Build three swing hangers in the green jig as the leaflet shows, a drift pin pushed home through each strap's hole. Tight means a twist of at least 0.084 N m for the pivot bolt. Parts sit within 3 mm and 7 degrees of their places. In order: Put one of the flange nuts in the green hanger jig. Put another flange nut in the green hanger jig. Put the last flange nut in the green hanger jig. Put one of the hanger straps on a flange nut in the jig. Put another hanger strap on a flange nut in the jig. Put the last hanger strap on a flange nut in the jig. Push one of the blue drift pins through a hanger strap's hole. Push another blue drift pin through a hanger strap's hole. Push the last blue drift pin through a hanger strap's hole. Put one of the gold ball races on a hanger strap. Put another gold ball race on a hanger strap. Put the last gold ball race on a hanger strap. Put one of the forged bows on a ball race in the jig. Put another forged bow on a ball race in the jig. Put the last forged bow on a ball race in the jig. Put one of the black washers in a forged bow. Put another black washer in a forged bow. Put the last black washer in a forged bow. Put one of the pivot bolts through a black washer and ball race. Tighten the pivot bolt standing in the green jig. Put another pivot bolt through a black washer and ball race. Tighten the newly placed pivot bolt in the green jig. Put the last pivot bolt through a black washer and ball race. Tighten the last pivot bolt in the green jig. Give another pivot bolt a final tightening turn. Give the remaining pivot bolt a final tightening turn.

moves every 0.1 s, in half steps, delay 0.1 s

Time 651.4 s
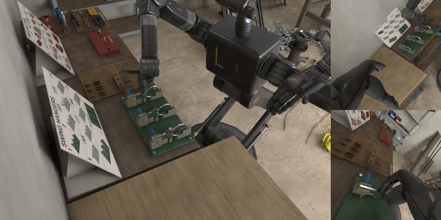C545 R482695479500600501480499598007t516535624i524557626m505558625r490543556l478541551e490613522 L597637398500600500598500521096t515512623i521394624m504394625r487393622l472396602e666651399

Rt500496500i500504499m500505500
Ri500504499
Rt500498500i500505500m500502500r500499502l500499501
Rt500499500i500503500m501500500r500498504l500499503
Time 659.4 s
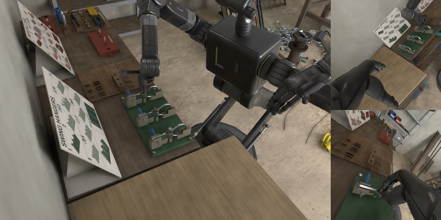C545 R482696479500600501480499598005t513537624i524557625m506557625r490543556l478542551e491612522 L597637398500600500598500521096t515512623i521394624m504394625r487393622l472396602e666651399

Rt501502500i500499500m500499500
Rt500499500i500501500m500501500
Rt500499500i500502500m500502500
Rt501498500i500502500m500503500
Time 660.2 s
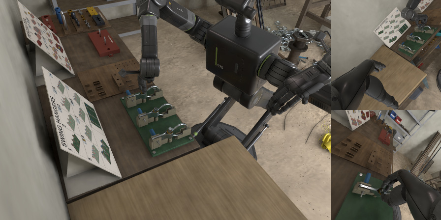C545 R482696479500600500480500598014t513533624i524562626m506561625r490543556l478541551e490612522 L597637398500600500598500521096t515512623i521394624m504394625r487393622l472396602e666651399

Rm500501500r500499503
Rr500500506l500500502
Rl500501503
Rr500499504
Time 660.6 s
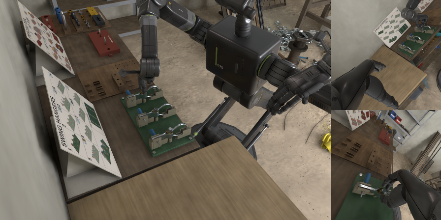C545 R482696479500600500480500598020t515529624i523565626m506564625r490541561l479539556e490612522 L597637398500600500598500521096t515512623i521394624m504394625r487393622l472396602e666651399

Rr500500502l500500503
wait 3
Rl501500501
R498498504
hold
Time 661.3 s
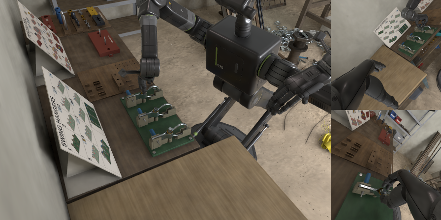C545 R482696479500600500480500598020t515529624i523565626m506564625r490540566l478539559e490612522 L597637398500600500598500521096t515512623i521394624m504394625r487393622l472396602e666651399

hold
hold
R500484504
R500470504
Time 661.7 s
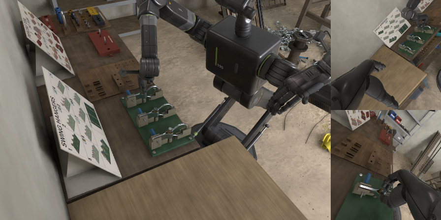C545 R482695479500600501480499598020t515529624i523565626m506564625r490540566l479539560e490612522 L597637398500600500598500521096t515512623i521394624m504394625r487393622l472396602e666651399

R500474502
hold
R500498502
hold
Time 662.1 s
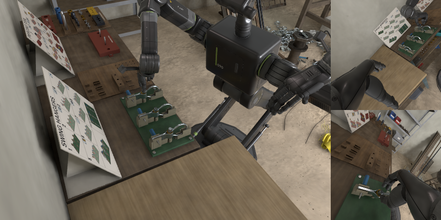C545 R482692479500600500480500598020t515529624i523565626m506564625r490540566l479539560e491611524 L597637398500600500598500521096t515512623i521394624m504394625r487393622l472396602e666651399

hold
Rt500499500i500502500
Rt500490502i499512502m499493496
Rt500476503i497527502m499480476
Rt501466500i496534499m500479459
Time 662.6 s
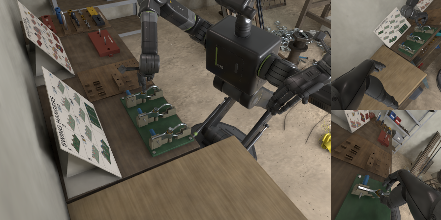C545 R482692479500600500480500598027t514524625i523572627m506560622r490540566l479539560e491611524 L597637398500600500598500521096t515512623i521394624m504394625r487393622l472396602e666651399

Rt501468497i493528496m501488461
Rm501500475
Rm500501489
Rm500500495
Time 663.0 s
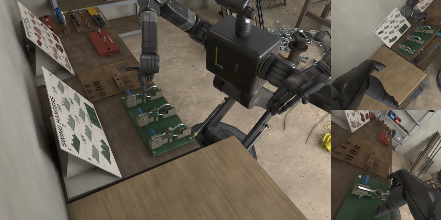C545 R482692479500600500480499598070t515489624i516604624m506544578r490540566l479539560e491611524 L597637398500600500598500521096t515512623i521394624m504394625r487393622l472396602e666651399

hold
hold
R500498502500492500500t500509501i500496501
R500498502500480500500t500515501i500490501e506492501
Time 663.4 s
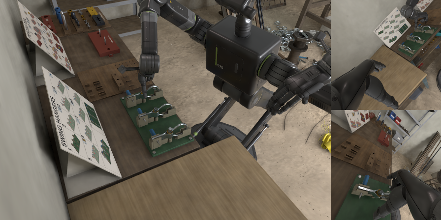C545 R482692479500600501479499598071t515488623i516604624m506543575r490540566l479539560e491611524 L597637398500600500598500521096t515512623i521394624m504394625r487393622l472396602e666651399

R500498502500470500500t500515499i500488501
R500498504500464500500t499512494i499491499
R500498502500462500500t500512487i500491491
R500498502500460500500t501511485i500489485
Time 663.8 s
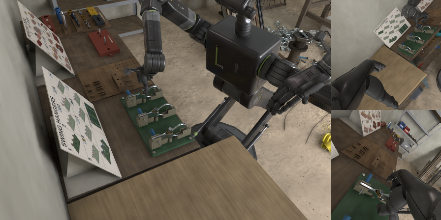C545 R482692479500600501459499591045t515507621i515590625m506543575r490540566l479539560e492609525 L597637398500600500598500521096t515512623i521394624m504394625r487393622l472396602e666651399

R500498502500460500500t501510488i501489483
R500498502500460500500t501511494i501490490
R500498504500460502500i501490496
R500498504500460502500i501490499
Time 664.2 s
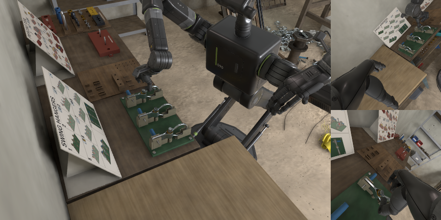C545 R482692479500600501435499576024t516520607i516575608m506543575r490540566l479539560e492608528 L597637398500600500598500521096t515512623i521394624m504394625r487393622l472396602e666651399

R500498502500460502500t501505500i501495500e484510523
R500498502500462500500i500498500
R500500504500462500500t499498499i500498499m500500499l500500499
R500498502500460500500t499497499i500498500l500499500e484510527
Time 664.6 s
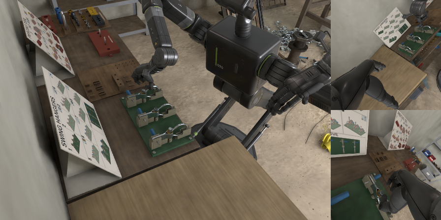C545 R481692479499600501416498555014t517526607i517568608m506543575r490540566l479539560e489609533 L597637398500600500598500521096t515512623i521394624m504394625r487393622l472396602e665651399

R502500502500460502500t500502500i500498500e475520530
R500500504500460502500t501503500
R500498504500462500500t501504500i500499500m500500501
R500498502500462500500t500501499i500497499m500501500l500501499
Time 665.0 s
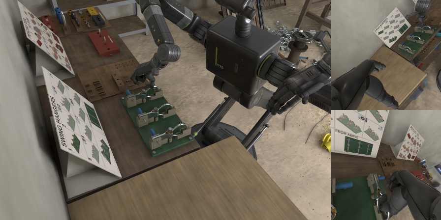C545 R482692479498600501404497529013t517527606i517566608m506543574r490540566l479538560e485612539 L597637398500600500598500521096t515512623i521394624m504394625r487393622l472396602e666651399

R500498502500460500500t500501500i500499500m500501501l500501500
R500500502500460502500i500498499m500501500e477526538
R500500504498460502500i500501500
R500500504498462500500
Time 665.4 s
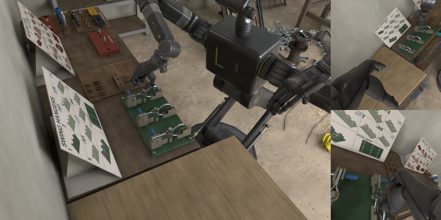C545 R482692479497600501400497501011t517528606i518565607m506544574r490540566l479539560e482614546 L598637398500600500598500521096t515512623i521394624m504394625r487393622l472396602e666651399

R500498502500460500500
R500498502500460500500
R500500502498460500500
R498500502498462500500
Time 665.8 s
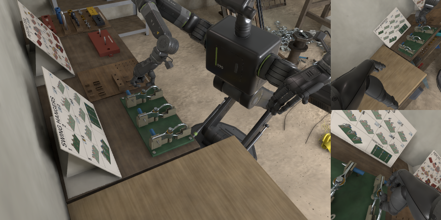C545 R482692479497600500404497473012t517528606i518566607m506544574r490540566l479539560e479619555 L598637398500600500598500521096t515512623i521394624m504394625r487393622l472396602e666651399

R498500504498462502500
R500500504500460502500
R500500504500460500500
R500500502498460500500
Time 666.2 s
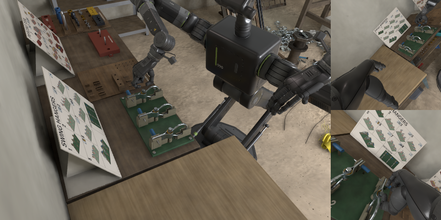C545 R482692479496600498415496447012t517528606i518566607m506544574r490540566l479539560e478623564 L597637398500600500598500521096t515512623i521394624m504394625r487393622l472396602e666651399

R500500502498460500500e492542547
R500500502498460500500
R498500502498460500500
R498498502498460500500
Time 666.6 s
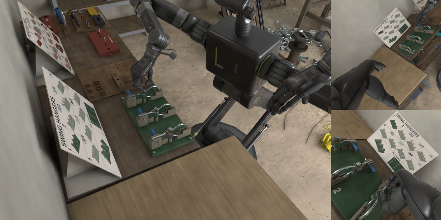C545 R482693479496600497433495426012t517528606i518566607m506544574r490540566l479539560e476631573 L597637398500600500598500521096t515512623i521394624m504394625r487393622l472396602e665651399

R500500502498462500500
R500500502498460500500
R500500502500460500500
R498500502500460500500
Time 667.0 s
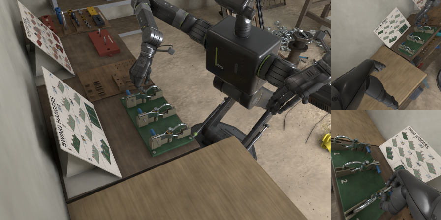C545 R482693479497600495457494410012t517528606i518566607m506544574r490540566l479539560e477636580 L597637398500600500598500521096t515512623i521394624m504394625r487393622l472396602e665651399

R498502502498460500500
R500502502498460500500e501514516
R500502502498460500500
R500502502500460500500
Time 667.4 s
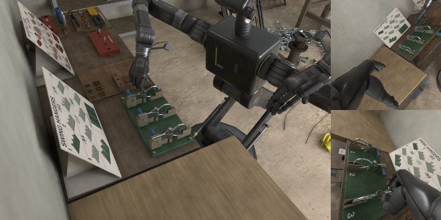C545 R481693479499600494483493402012t517528606i518566607m506544574r490540566l479539560e477640584 L597637398500600500598500521096t515512623i521394624m504394625r487393622l472396602e666651399

R500502502500460500500
R498500500498460500500
R498502502498460498500
R500502502498460498500
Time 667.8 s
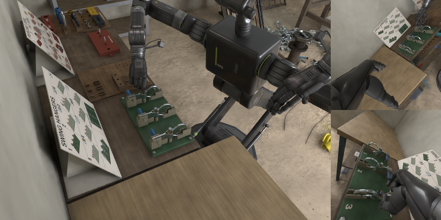C545 R481694479501600493511493401012t517528606i518566607m506544574r490540566l479539560e476643584 L597637398500600500598500521096t515512623i521394624m504394625r487393622l472396602e666651399

R500504502498460500500e493506485
R500504500500460500500
R500504500500460500500
R500504502498460500500
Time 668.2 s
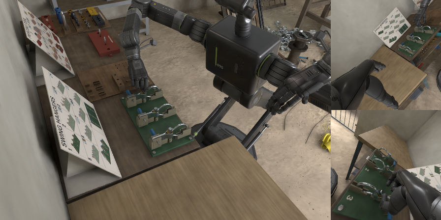C545 R481695479503600493538492408012t517528606i518566607m506544574r490540566l479539560e474645581 L597637398500600500598500521096t515512623i521394624m504394625r487393622l472396602e666651399

R498504502498462500500
R500504502500464500500
R500504500500472500500
R500504500500480500500
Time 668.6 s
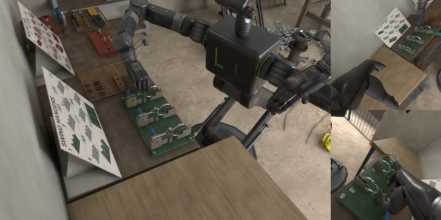C545 R481696479505600493561492421012t517528606i518566607m506544574r490540566l479539560e472647576 L597637398500600500598500521096t515512623i521394624m504394625r487393622l472396602e666651399

R500512502500490500500
R502518504
R500514504
hold
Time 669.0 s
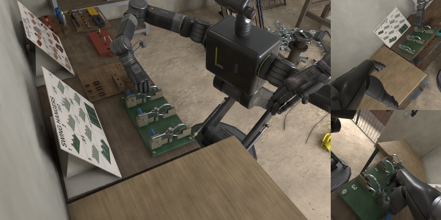C545 R481699479506600494566492425012t517528606i518566607m506544574r490540566l479539560e471649574 L597637398500600500598500521096t515512623i521394624m504394625r487393622l472396602e666651399

hold
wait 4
R502498500500486500500e497494486
R502498500500474500500t500503500i500498500
R502498498500478500500t500505500i500496500
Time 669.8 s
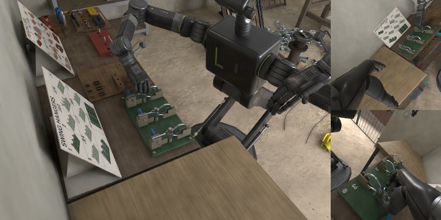C545 R481699479506600494568492427012t517528606i518566607m506544574r490540566l479539560e471649573 L597637398500600500598500521096t515512623i521394624m504394625r487393622l472396602e666651399

R500498500i500496500
Ri500495500
Ri500495500
Rt500501500
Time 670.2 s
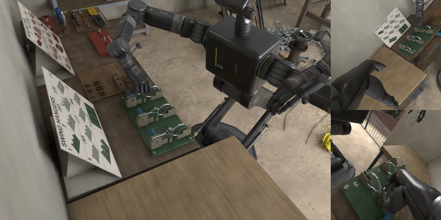C545 R481699479506600495575492434005t517533606i518562608m506544574r490540566l479539560e470649570 L597637398500600500598500521096t515512623i521394624m504394625r487393622l472396602e665651399

Rt500502500i500495500
Rt500503500i500495500
Rt501502498i501497498
Rt501510494i502491494m500500498r500500498l500500498
Rt502517490i503485489m500500497r500500497
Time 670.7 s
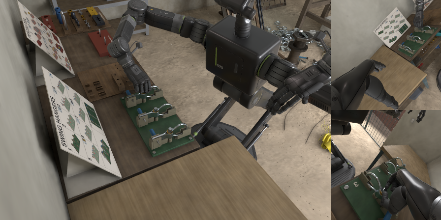C545 R481699479506600495575492434002t517534607i518557608m506544574r490540566l479539560e470648570 L597637398500600500598500521096t515512623i521394624m504394625r487393622l472396602e665651399

Rt502519489i503483489m500500497l501500497
Rt502520488i503482488m500500497r500500497
R502500504500504500500i503481488m500500497r500500497l501501498
R502502504500508500500m500500497l501500498
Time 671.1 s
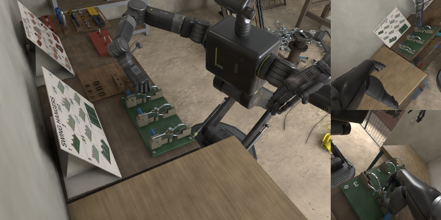C545 R481699479506600495575492434002t518534606i519557608m506544571r490540563l479539557e470648570 L597637398500600500598500521096t515512623i521394624m504394625r487393622l472396602e665651399

R500502504500516500500m500500497r500500497l500500498
R500502502500524500500
R500502502498528500500t503520488m500500497r500500497l500500498
R498502502498530500500
